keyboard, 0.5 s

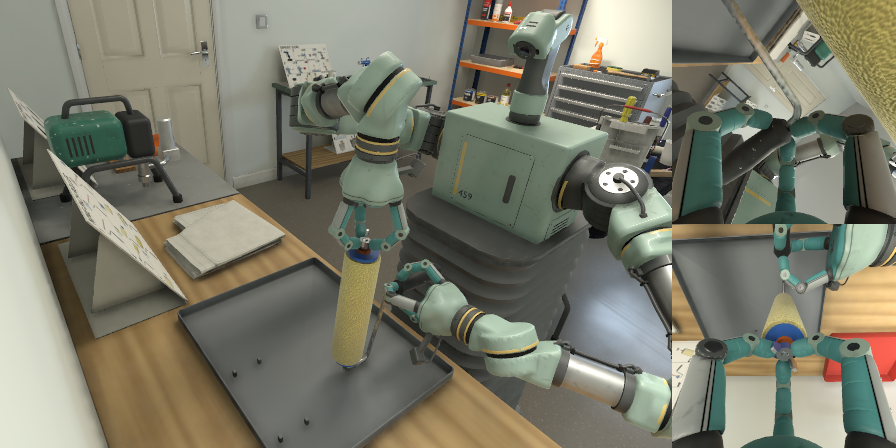R 62 353 548, -3 100 1, 11 1 -99, 17, tips 0 -17 132, 15 8 133, -13 7 132. L 138 484 625, -62 12 77, -77 -25 -59, 21, tips 0 16 127, 23 -9 132, -15 -4 130. Base. Camera 654, 3 50 87, 100 -6 0

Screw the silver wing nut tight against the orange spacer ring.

R> r24 q2 z14 thumb 0 -6 0 index 4 3 0 middle -5 4 1 L> x15 index -1 0 -2
